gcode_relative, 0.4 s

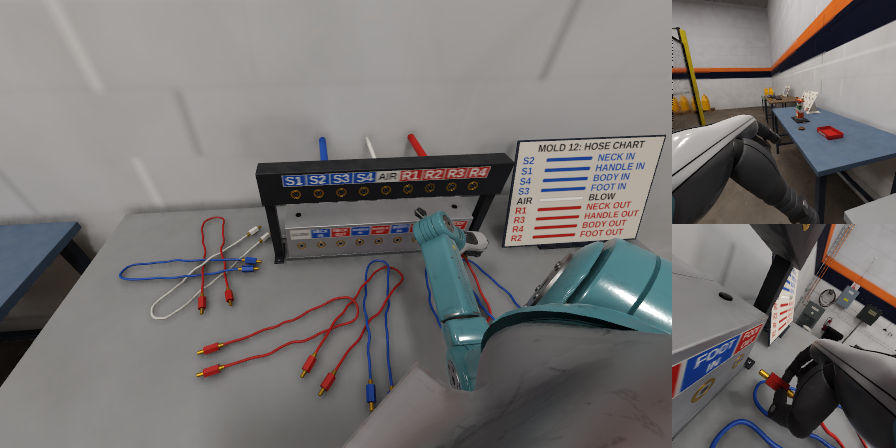R 252 -649 877, 6 -30 -95, -59 -78 21, 4, tips 18 34 106, 18 60 108, 7 46 62. L 394 476 1064, 68 -21 -70, -52 -82 -25, 72, tips 15 12 123, 16 -106 124, 6 -44 74. Base. Head -42 42. Camera 105 -56 1450, 55 -50 -67, -67 -74 0

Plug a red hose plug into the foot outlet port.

T1 G91 G1 X1.3 Y-0.8 Z-1.0 A0.0 B0.0 C0.0 S0.0
T1 M100 (thumb) -0.9 -12.0 10.1
T1 M100 (index) -2.1 11.0 10.8
T1 M100 (middle) 0.5 0.0 -1.7
